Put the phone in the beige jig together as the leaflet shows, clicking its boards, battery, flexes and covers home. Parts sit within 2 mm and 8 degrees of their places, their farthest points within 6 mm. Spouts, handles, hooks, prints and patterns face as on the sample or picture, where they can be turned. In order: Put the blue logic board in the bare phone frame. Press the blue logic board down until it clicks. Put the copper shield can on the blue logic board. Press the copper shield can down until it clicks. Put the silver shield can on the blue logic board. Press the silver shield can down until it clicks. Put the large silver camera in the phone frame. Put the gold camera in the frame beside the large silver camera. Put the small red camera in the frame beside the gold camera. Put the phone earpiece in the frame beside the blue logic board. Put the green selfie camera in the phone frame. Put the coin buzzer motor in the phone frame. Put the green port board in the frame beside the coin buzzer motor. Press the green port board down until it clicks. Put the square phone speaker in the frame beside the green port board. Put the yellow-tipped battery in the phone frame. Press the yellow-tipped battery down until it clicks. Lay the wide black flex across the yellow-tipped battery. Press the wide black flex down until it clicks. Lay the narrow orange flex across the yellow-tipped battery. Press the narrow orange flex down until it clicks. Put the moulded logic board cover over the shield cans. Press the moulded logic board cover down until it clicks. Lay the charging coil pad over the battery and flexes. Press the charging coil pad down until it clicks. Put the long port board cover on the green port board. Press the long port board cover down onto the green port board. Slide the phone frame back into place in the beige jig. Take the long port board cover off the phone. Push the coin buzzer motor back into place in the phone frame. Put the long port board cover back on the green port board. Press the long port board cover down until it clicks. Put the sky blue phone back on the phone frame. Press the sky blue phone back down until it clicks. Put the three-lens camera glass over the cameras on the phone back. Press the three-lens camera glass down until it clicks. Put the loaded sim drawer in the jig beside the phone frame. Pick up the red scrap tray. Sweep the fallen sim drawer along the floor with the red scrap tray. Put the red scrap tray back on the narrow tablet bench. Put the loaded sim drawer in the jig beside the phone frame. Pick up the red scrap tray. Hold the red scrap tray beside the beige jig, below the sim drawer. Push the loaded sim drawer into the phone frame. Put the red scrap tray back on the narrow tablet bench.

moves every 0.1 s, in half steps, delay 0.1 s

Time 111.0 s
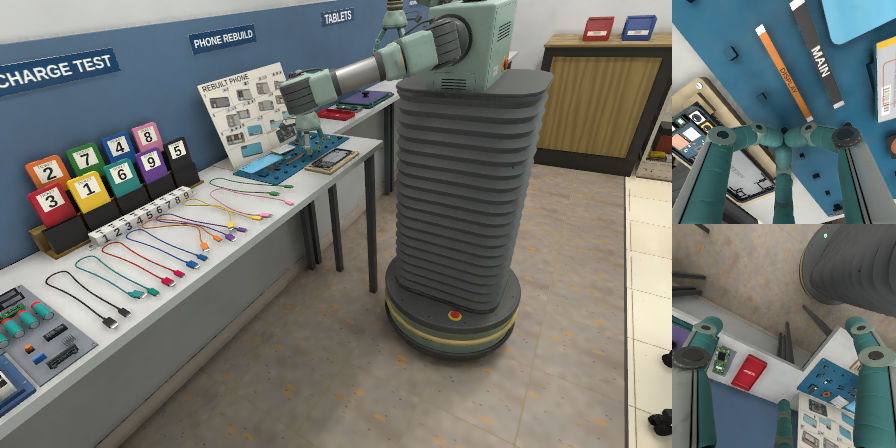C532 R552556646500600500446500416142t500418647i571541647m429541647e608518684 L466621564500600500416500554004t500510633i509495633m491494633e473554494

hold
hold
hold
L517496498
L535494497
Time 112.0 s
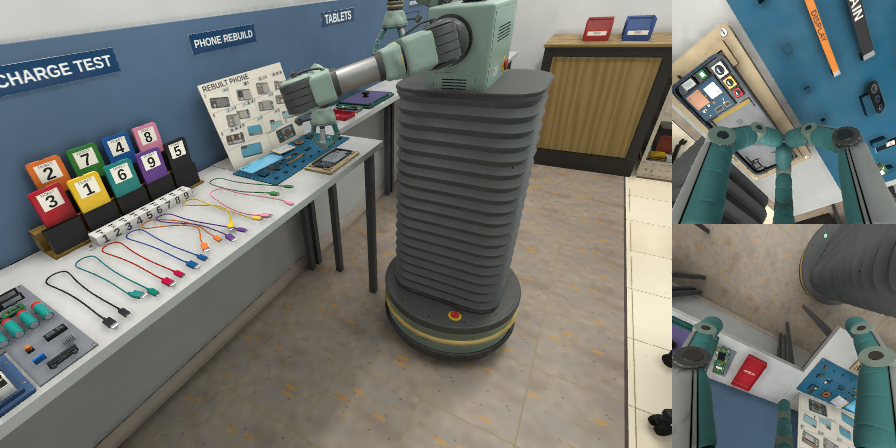C532 R553556646500600500446500416142t500418647i571541647m429541647e608518684 L480618563500600500416499554004t500510633i509495633m491494633e473554493

L590508494
L570508494
L550506495
L528502496
hold
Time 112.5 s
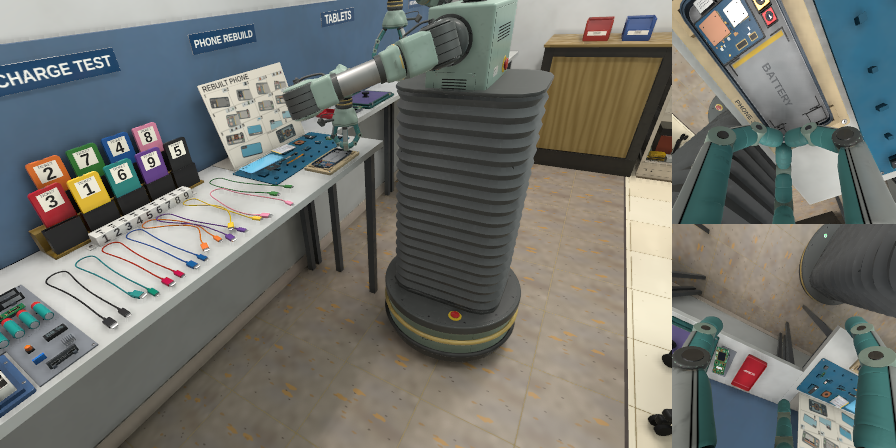C532 R553556646500600500446500416142t500418647i571541647m429541647e608518684 L500619562500600500416500554004t500510633i509495633m491494633e474558496

hold
hold
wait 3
L502504499500498500500
L502510499
L502514499
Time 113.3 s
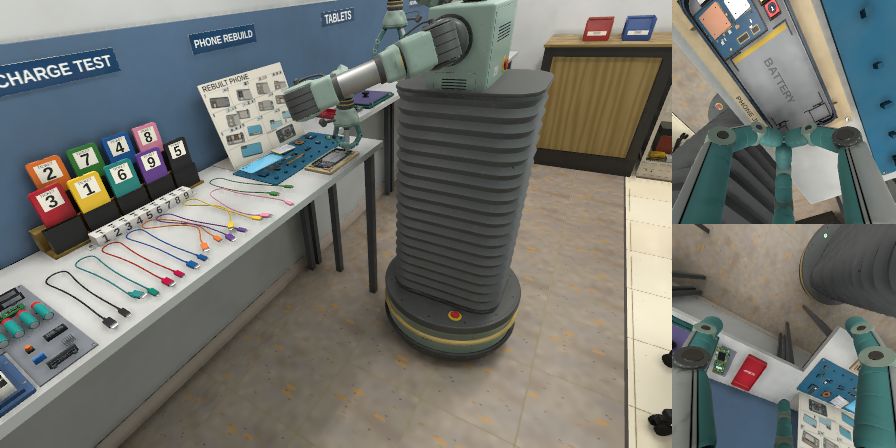C532 R553556646500600500446500416142t500418647i571541647m429541647e608518684 L500620562500600500416500554004t500510633i509495633m491494633e474559496

L501510497
hold
hold
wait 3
Lt500499499i498501498m502501498
Lt500499500i499500500m501500500
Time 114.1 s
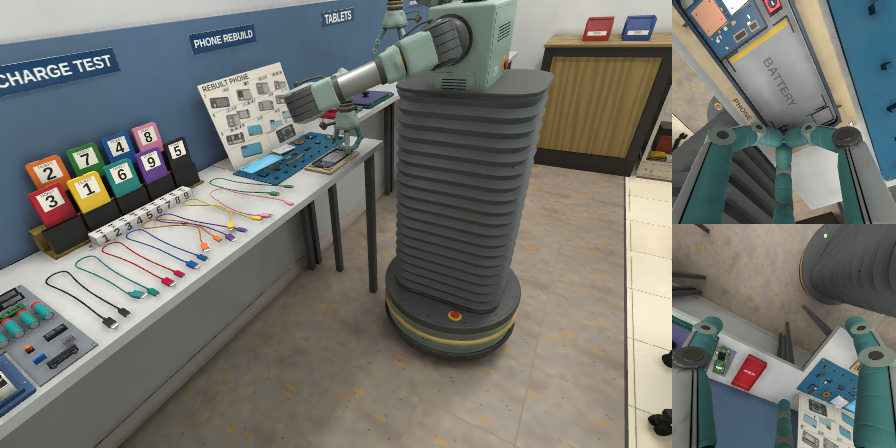C532 R553556646500600500446500416142t500418647i571541647m429541647e608518684 L500622562500600500415500553004t500510633i509495633m491494633e474560496

Lt500502500i501499500m499499500
Lt500503500i503498500m497498500
Lt500505500i504498500m496498500
Lt500503500
hold
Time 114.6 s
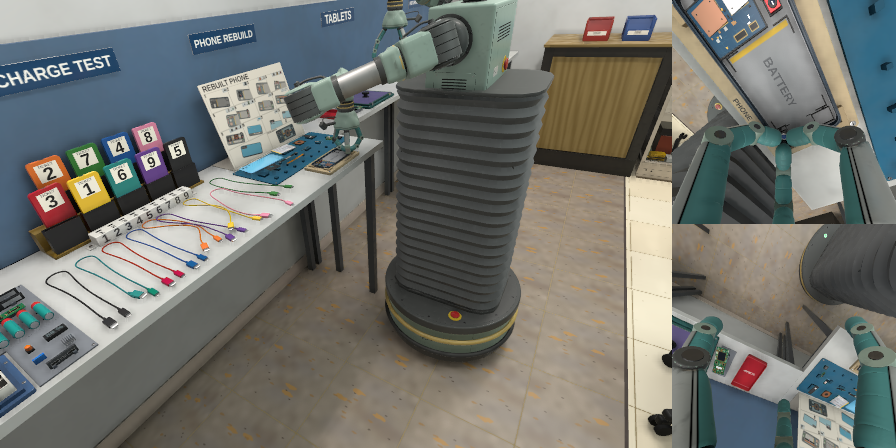C532 R553556646500600500446500416142t500418647i571541647m429541647e608518684 L500622561500600500415500553009t500513633i511494632m489493632e474560496

hold
L502494499
L502486499
L502476499
L502470499
L501474497
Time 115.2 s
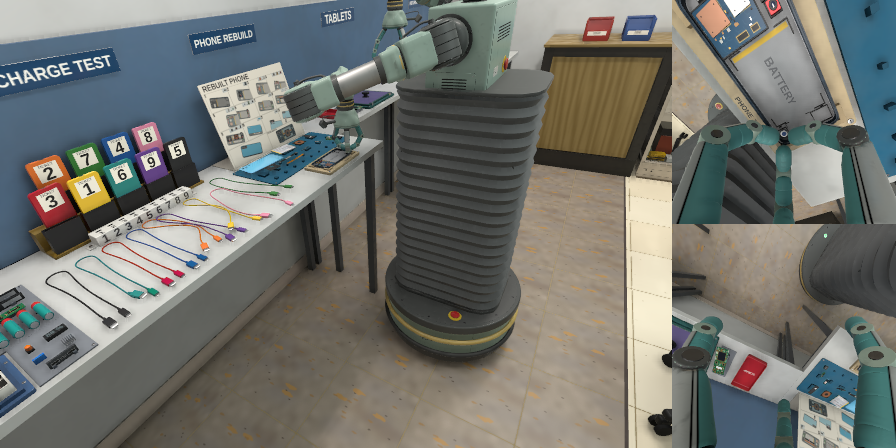C532 R553556646500600500446500416142t500418647i571541647m429541647e608518684 L500620562500600500415500553013t500514633i513493633m487492633e474559496

hold
L501494497
hold
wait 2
L494496515499494503500t500509500i507496500m493497500
L487492530497488506500t500517501i514492500m486492500
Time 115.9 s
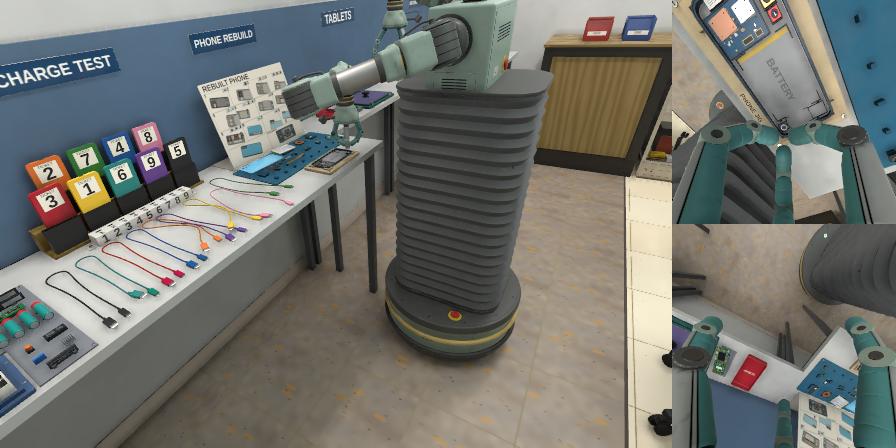C532 R553556646500600500446500416142t500418647i571541647m429541647e608518684 L500617561500600500415500553013t500514633i513493633m487492633e474557497

L477488554495480507500t500519504i520488508m480489508
L468486570492474511500t500520512i521488514m479488514
L459484587492470514500t500516512
L454484596490466515500t500510508
L453488601488464516500
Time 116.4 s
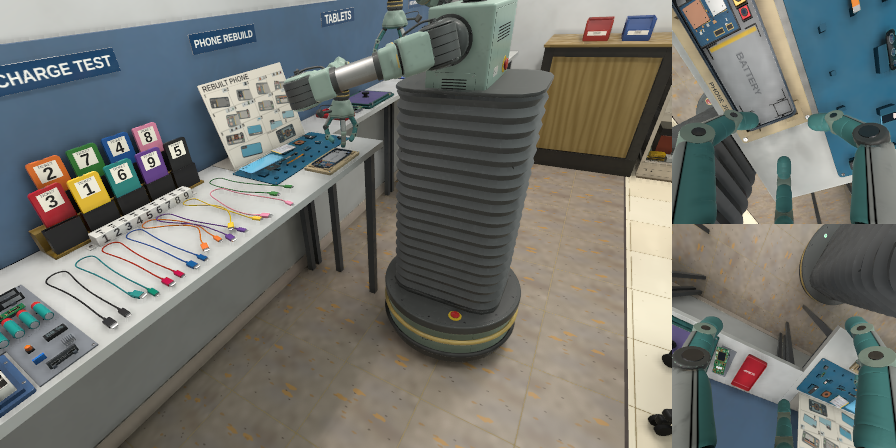C532 R552556646500600500446500416142t500418647i571541647m429541647e608518684 L494615574494600495408496539068t500541644i537479645m463479645e473555512

L453492601487464514500e524468623
L457494592489466513500e530468618
L462496580490470510500
L469498560493478508500
L477498542494484506500
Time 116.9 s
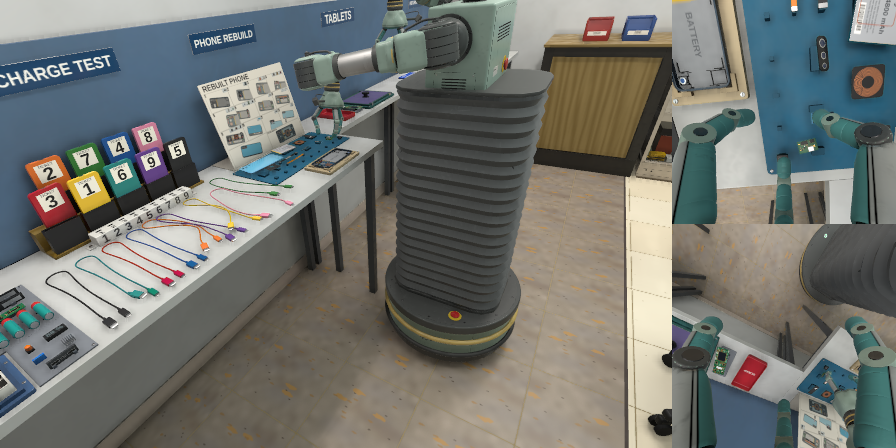C532 R553556646500600500446500416142t500418647i571541647m429541647e608518684 L484614595487598483402490515074t500545646i539477647m461477647e479548538

L488498520
L497498506
hold
L501496497
hold
hold
